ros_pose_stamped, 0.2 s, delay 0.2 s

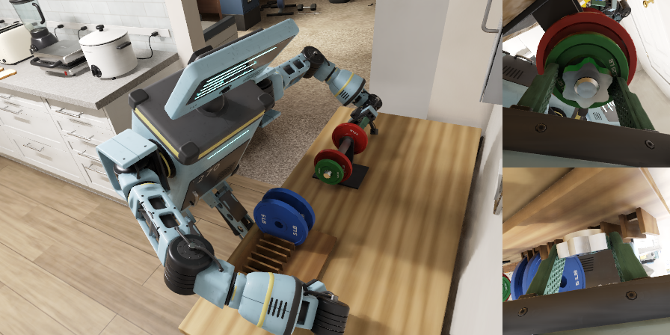R 498 -167 50, -78 25 -57, -31 -95 1, 52. L 311 484 97, 20 -98 -1, 70 14 70, 63. Base. Camera 875 -553 884, -59 52 -62, 73 67 -13
right_pose: {position: {x: 0.4981, y: -0.1667, z: 0.0503}, orientation: {x: -0.875, y: 0.139, z: 0.458, w: 0.069}}
right_gripper: {position: 0.0522}
left_pose: {position: {x: 0.3110, y: 0.4841, z: 0.0965}, orientation: {x: 0.625, y: 0.340, z: -0.204, w: 0.673}}
left_gripper: {position: 0.0630}
base: {forward: 0.0000, left: 0.0000, turn_left: 0.000}

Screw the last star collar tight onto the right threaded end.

right_pose: {position: {x: 0.4979, y: -0.1669, z: 0.0689}, orientation: {x: -0.875, y: 0.139, z: 0.459, w: 0.069}}
right_gripper: {position: 0.0424}
left_pose: {position: {x: 0.3111, y: 0.4842, z: 0.0968}, orientation: {x: 0.622, y: 0.343, z: -0.210, w: 0.671}}
base: {forward: -0.0001, left: 0.0001, turn_left: 0.000}
